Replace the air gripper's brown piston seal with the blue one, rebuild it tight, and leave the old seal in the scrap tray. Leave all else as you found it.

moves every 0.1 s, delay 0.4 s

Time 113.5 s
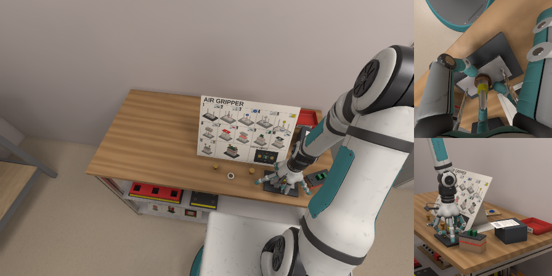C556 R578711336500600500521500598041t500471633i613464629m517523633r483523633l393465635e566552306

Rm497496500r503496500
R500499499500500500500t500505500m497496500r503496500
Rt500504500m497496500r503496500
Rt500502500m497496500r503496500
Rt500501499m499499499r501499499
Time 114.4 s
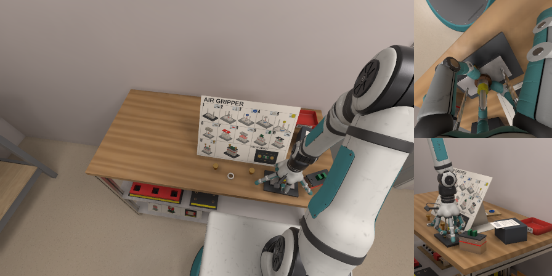C556 R578711336500600500520500598028t500478634i613464629m513518634r487518634l389464631e566552306

R500489499t500505497i494502505l504501503
R501487499i494502505l503501502
R501483500i494502504
R501478500i494502504l502501501
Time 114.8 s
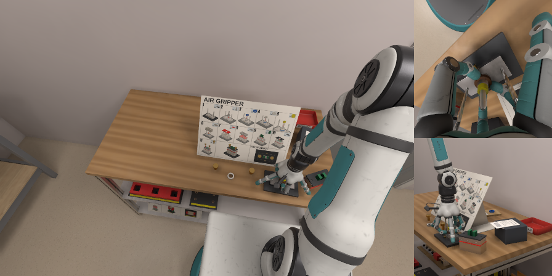C556 R578710335500600500520500598027t500479632i607465634m512518632r487517632l396466637e566551305

R500469499i494502504l503501502
R500463499i494502504l504502503
R500468499
R500478499
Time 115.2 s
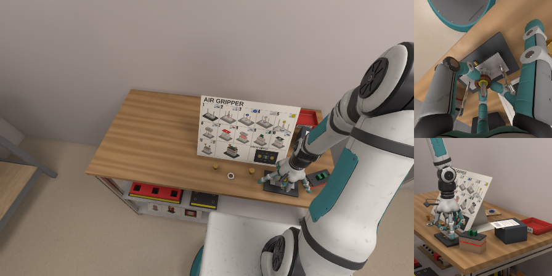C556 R578705336500600500520500598027t500479632i602467639m513518632r487518632l400467639e565548301

R501489499i499500500l500500499
hold
Ri499500500r503495497l500500499
Ri498501501l504501502
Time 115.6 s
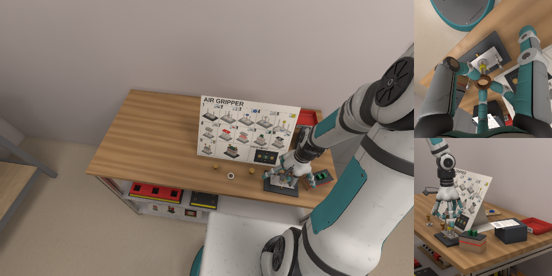C556 R578692336501600500520500598027t500479632i595469643m513518632r487518632l403469642e560540290

R501499500t500504498i497501501m498496498r502496498l506502503
R506497503t500503498i497501501m498497498r502497498l506502503
R513493508t500502499i499500500m499497499r501498499l502500501
R525488516500501500500i504499498m499498499l497499499
